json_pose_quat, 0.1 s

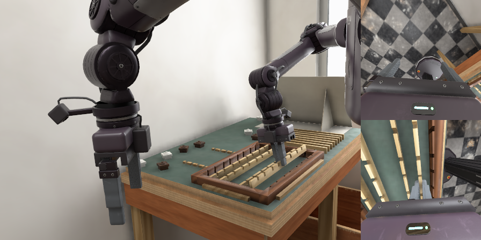R 302 -269 70, -18 6 -98, -92 34 19, 7. L 477 373 236, -1 0 -100, 30 -95 0, 110. Base. Camera 202 769 462, 39 -89 -22, -92 -38 -8
{"right": {"position": [0.302, -0.269, 0.070], "rotation": [0.057, 0.570, -0.816, -0.077], "gripper": 0.007}, "left": {"position": [0.477, 0.373, 0.236], "rotation": [0.001, -0.988, -0.154, 0.002], "gripper": 0.110}, "base": [0.000, 0.000, 0.000]}

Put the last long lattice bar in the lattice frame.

{"right": {"position": [0.304, -0.270, 0.070], "rotation": [0.050, 0.573, -0.815, -0.073], "gripper": 0.000}}
